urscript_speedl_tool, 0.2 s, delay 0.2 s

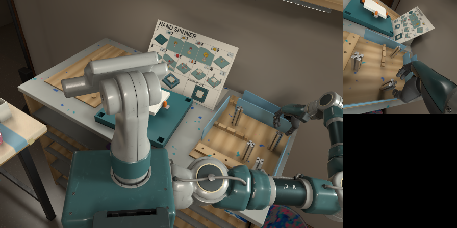R 493 727 733, 0 100 -1, -52 0 86, 35, tips 15 22 125, 23 72 126, 6 72 126, -10 40 66, -22 39 60. Base. Camera 1708, 6 68 73, 100 -9 0

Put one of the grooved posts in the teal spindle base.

speedl(in_tool([0.025, -0.004, 0.059, -0.06, 0.00, 0.04]), a=5)
rq_move(161)
set_thumb([0.000, 0.000, 0.000])
set_index([0.000, 0.000, 0.000])
set_middle([0.000, 0.000, 0.000])
set_ring([0.000, 0.000, 0.000])
set_little([0.000, 0.000, 0.000])
set_base([0.000, 0.000, 0.00])
